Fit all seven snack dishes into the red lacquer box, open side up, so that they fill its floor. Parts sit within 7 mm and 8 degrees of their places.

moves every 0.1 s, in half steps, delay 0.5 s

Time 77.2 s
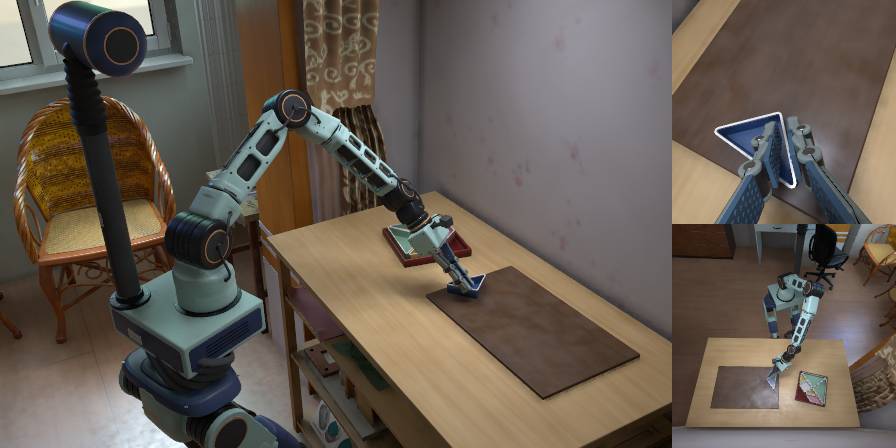C528 R574739613558577472457500410003e469626624

R500442506
R498432530500490500500
R502442560500480500500
R502462582500472500500
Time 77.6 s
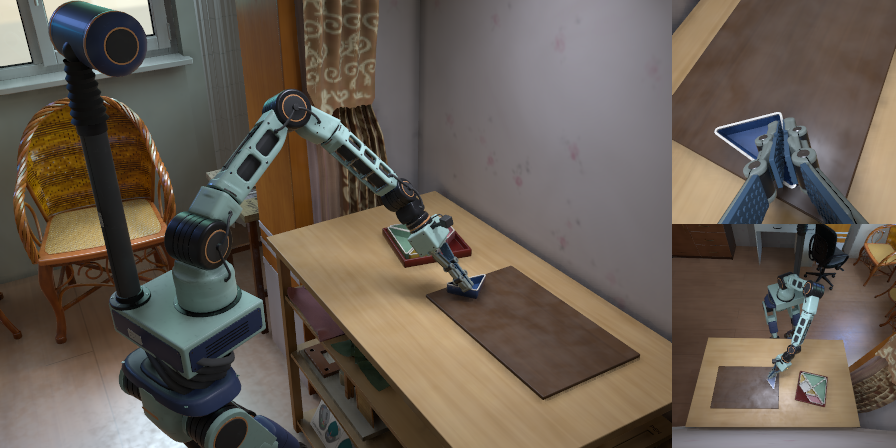C528 R574739613558577472457500410002e469626624

R504484590500466500500
R504498590500462500500
R504500594502462500500
R504502592502464500500
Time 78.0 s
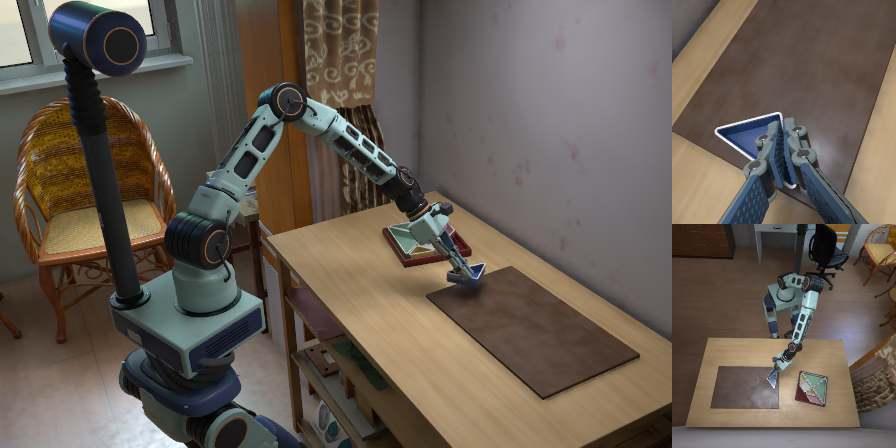C528 R574729616559577474460500409002e467619620

R506504595500462500500
R506508593500462500500
R504510586502464500500
R503522570502472500500
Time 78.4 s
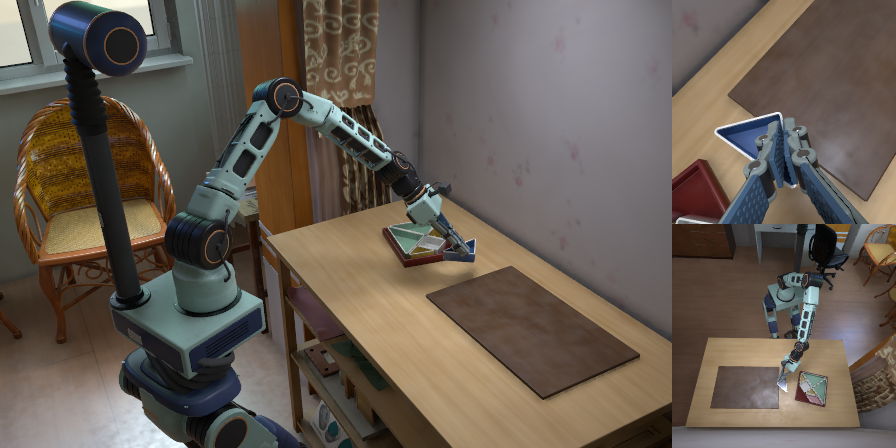C528 R575724634563577488482499402002e466616619

R503532550502480500500
R502524526502490500500
hold
hold
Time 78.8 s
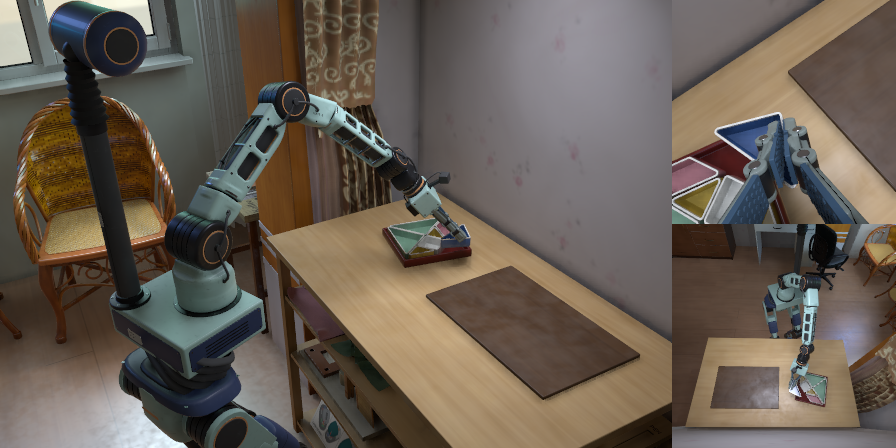C528 R576725654564577505510499400002e470618617

hold
R502506500500498500500
R502514502502498500500
R502520502
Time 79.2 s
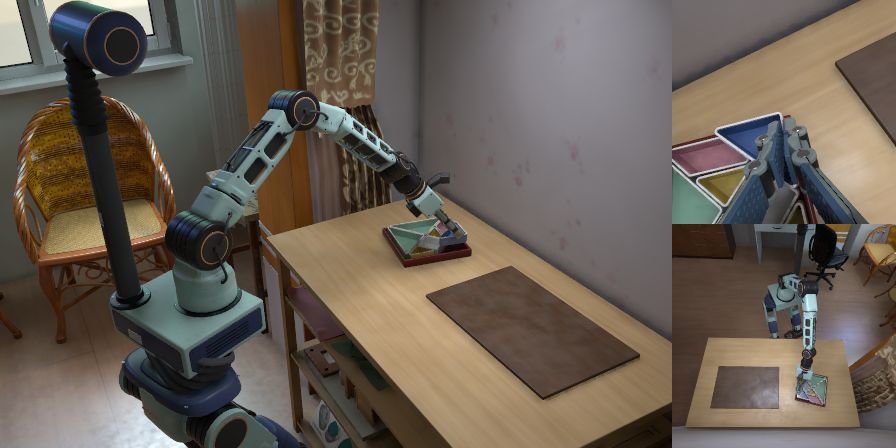C528 R577730666562577515525500403002e474623618

R500524500
R500526500
R500526500
R500524500
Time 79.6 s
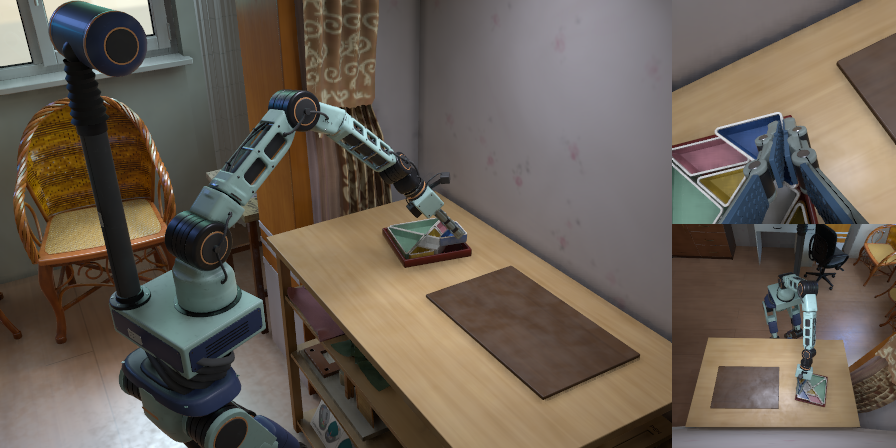C528 R577731666562577516526500403002e475623617

R500518500
R500510500
hold
hold
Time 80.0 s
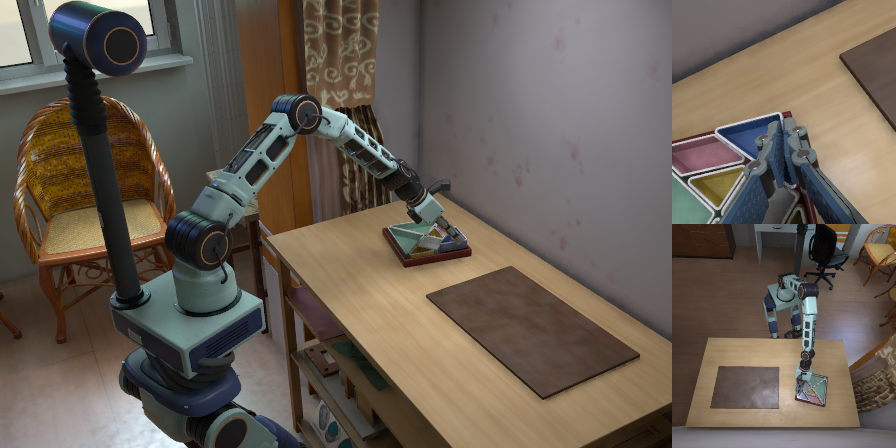C528 R577736666562577517526501403002e475626619

hold
hold
hold
hold
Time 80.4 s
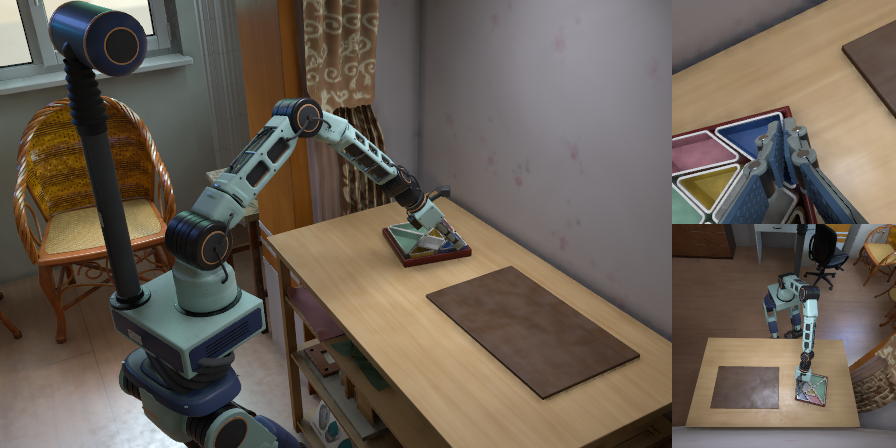C528 R577740666562577517526501403002e476629621

R500502498500500500510
R500502498500500500507
hold
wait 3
R500476500
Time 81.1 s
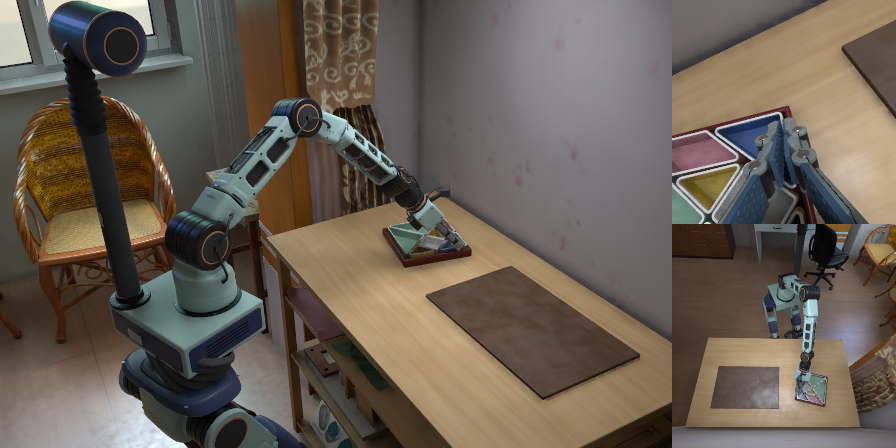C528 R577740666562576517526501403002e475629622

R498448500500500500540
R486422497500500500540
R472416494500500502540e470438468
R462414493500500500540e460434467
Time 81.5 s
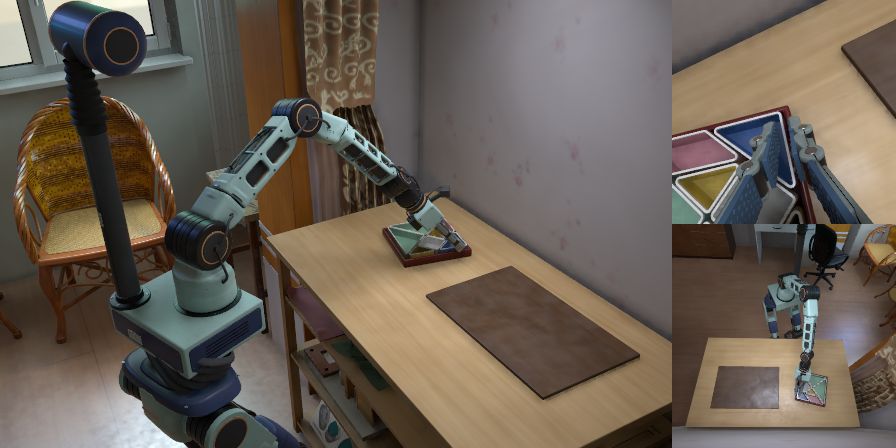C528 R577740666562576517526501403013e475629622

R457422489500500500540e458438467
R459436489500500500530
R467450490
R480472497
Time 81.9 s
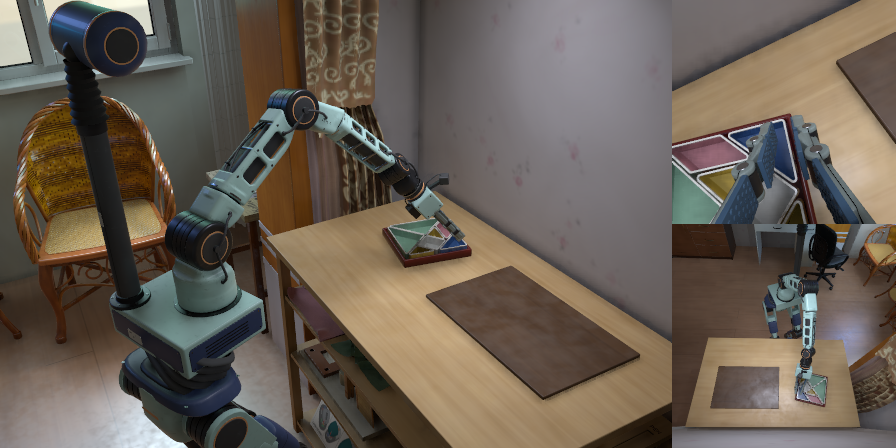C528 R575728665562576517526501403025e474622617

hold
hold
hold
hold
